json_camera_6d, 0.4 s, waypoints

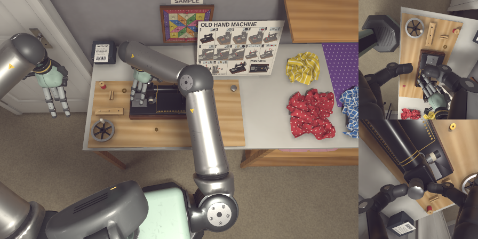R -142 -160 1097, 4 36 93, -46 83 -30, 27, tips 0 -24 129, 23 97 134, 0 21 130, -23 100 132. L -405 -107 852, 0 35 94, -8 -93 35, 16, tips 0 17 129, 23 -103 129, 0 -16 130, -23 -102 129. Base. Camera 1199, -1 -34 -94
{"right": {"position": [-0.142, -0.160, 1.097], "rotation": [0.885, 0.421, -0.201, -0.465, 0.832, -0.304], "gripper": 0.027, "thumb": [0.000, -0.024, 0.129], "index": [0.023, 0.097, 0.134], "middle": [0.000, 0.021, 0.130], "ring": [-0.023, 0.100, 0.132]}, "left": {"position": [-0.405, -0.107, 0.852], "rotation": [-0.997, 0.073, -0.023, -0.077, -0.934, 0.348], "gripper": 0.016, "thumb": [0.000, 0.017, 0.129], "index": [0.023, -0.103, 0.129], "middle": [0.000, -0.016, 0.130], "ring": [-0.023, -0.102, 0.129]}, "base": [0.000, 0.000, 0.000]}

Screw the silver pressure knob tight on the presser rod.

{"right": {"position": [-0.140, -0.160, 1.097], "rotation": [0.917, -0.381, 0.114, 0.396, 0.848, -0.351], "gripper": 0.027, "thumb": [0.000, -0.023, 0.129], "index": [0.023, 0.101, 0.130], "middle": [0.000, 0.021, 0.130], "ring": [-0.023, 0.101, 0.131]}, "left": {"position": [-0.404, -0.107, 0.852], "rotation": [-0.997, 0.074, -0.023, -0.077, -0.934, 0.348], "gripper": 0.016, "thumb": [0.000, 0.018, 0.129], "index": [0.023, -0.102, 0.129], "middle": [0.000, -0.017, 0.130], "ring": [-0.023, -0.102, 0.129]}, "base": [0.000, 0.000, 0.001]}
